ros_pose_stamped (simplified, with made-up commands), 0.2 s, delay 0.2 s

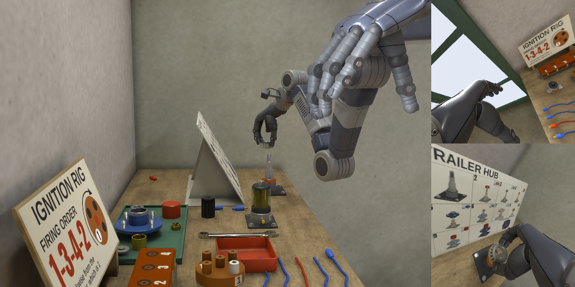R 213 -608 191, 0 0 -100, 43 -90 0, 40, tips 15 18 125, 24 73 125, 7 73 126, -10 43 56, -22 42 51. L 427 410 411, 0 0 -100, -100 0 0, 96, tips 15 12 123, 21 -106 124, 4 -106 125, -13 -107 122, -28 -104 102. Base. Camera 702 902 461, -20 -96 -17, -98 21 0
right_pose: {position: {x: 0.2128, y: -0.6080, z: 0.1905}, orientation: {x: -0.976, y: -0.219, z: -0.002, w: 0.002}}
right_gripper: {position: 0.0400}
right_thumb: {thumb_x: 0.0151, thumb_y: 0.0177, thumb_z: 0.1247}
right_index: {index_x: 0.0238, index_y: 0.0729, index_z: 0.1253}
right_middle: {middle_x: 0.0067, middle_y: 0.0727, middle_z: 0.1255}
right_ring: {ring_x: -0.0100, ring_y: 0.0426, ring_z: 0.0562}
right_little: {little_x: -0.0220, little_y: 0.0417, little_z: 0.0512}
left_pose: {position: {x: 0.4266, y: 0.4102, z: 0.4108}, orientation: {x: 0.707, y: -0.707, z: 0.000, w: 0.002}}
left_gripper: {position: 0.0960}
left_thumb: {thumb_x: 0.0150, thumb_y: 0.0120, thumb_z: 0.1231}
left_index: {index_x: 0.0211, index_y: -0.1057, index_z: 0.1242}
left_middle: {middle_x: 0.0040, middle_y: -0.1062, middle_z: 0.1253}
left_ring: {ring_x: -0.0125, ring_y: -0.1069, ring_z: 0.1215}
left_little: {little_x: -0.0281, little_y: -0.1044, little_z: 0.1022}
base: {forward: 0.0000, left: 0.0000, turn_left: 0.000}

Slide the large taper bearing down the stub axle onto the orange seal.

right_pose: {position: {x: 0.1863, y: -0.6519, z: 0.1650}, orientation: {x: -0.980, y: -0.199, z: 0.002, w: 0.001}}
right_gripper: {position: 0.0249}
right_thumb: {thumb_x: 0.0162, thumb_y: 0.0334, thumb_z: 0.1217}
right_index: {index_x: 0.0230, index_y: 0.0655, index_z: 0.1242}
right_middle: {middle_x: 0.0057, middle_y: 0.0657, middle_z: 0.1236}
right_ring: {ring_x: -0.0101, ring_y: 0.0427, ring_z: 0.0566}
right_little: {little_x: -0.0218, little_y: 0.0417, little_z: 0.0517}
left_pose: {position: {x: 0.4265, y: 0.4102, z: 0.4109}, orientation: {x: 0.707, y: -0.707, z: 0.000, w: 0.002}}
